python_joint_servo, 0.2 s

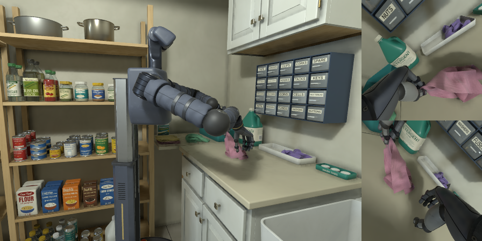R joints 65 28 -82 106 45 -62 39, 508 15 992, 0 0 -100, 75 66 0, 39, tips 15 20 124, 21 74 125, 4 74 125, -13 75 122, -28 77 109. L joints 77 60 -94 131 39 -92 105, 458 258 1025, 1 0 -100, -86 -52 -1, 0, tips 14 -42 125, 22 -51 126, 4 -50 125, -13 -47 122, -27 -49 109. Torso joints 807. Base. Camera 288 -1078 1286, -9 99 -13, 100 10 1
right.servo_j([1.138, 0.486, -1.429, 1.841, 0.792, -1.082, 0.688])
right.gripper.move(0.039)
right.move_thumb(0.015, 0.020, 0.124)
right.move_index(0.021, 0.074, 0.125)
right.move_middle(0.004, 0.074, 0.125)
right.move_ring(-0.013, 0.075, 0.122)
right.move_little(-0.028, 0.077, 0.109)
left.servo_j([1.342, 1.051, -1.644, 2.285, 0.672, -1.604, 1.828])
left.gripper.move(0.000)
left.move_thumb(0.014, -0.042, 0.125)
left.move_index(0.022, -0.051, 0.126)
left.move_middle(0.004, -0.050, 0.125)
left.move_ring(-0.013, -0.047, 0.122)
left.move_little(-0.027, -0.049, 0.109)
torso.move(0.807)
base.move(0.000, 0.000, 0.000)

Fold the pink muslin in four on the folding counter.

right.servo_j([1.138, 0.487, -1.429, 1.840, 0.792, -1.081, 0.687])
right.move_thumb(0.015, 0.021, 0.124)
left.servo_j([1.356, 1.096, -1.636, 2.310, 0.682, -1.570, 1.771])
left.move_thumb(0.016, -0.059, 0.119)
left.move_index(0.020, -0.041, 0.122)
left.move_middle(0.004, -0.046, 0.123)
